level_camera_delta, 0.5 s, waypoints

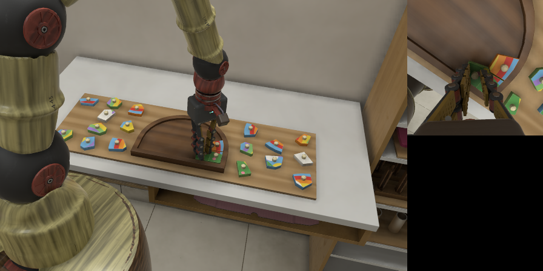R 41 740 772, 0 100 0, 87 0 49, 18. Base. Camera 792, 4 67 75, 100 -5 0

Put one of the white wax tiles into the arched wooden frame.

R525470500500513500509 B500500500
